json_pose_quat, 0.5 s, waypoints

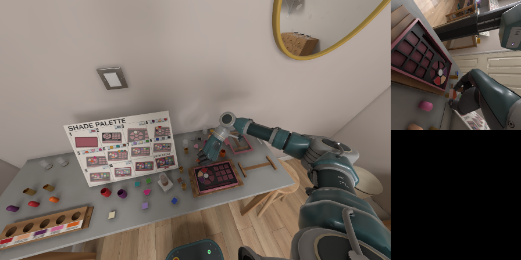R 447 -119 83, 22 57 -79, -94 34 -1, 11, tips 15 28 124, 15 65 126, 7 44 70, -10 41 62, -21 39 57. Base. Camera 132 -22 629, 68 -15 -72, -22 -98 0
{"arm": {"position": [0.447, -0.119, 0.083], "rotation": [0.269, -0.544, 0.773, 0.181], "gripper": 0.011, "thumb": [0.015, 0.028, 0.124], "index": [0.015, 0.065, 0.126], "middle": [0.007, 0.044, 0.070], "ring": [-0.010, 0.041, 0.062], "little": [-0.021, 0.039, 0.057]}, "base": [0.000, 0.000, 0.000]}

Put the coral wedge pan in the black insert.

{"arm": {"position": [0.364, -0.134, 0.057], "rotation": [0.230, -0.671, 0.668, 0.225], "gripper": 0.000, "thumb": [0.016, 0.031, 0.123], "index": [0.016, 0.062, 0.124], "middle": [0.006, 0.043, 0.071], "ring": [-0.010, 0.040, 0.063]}}
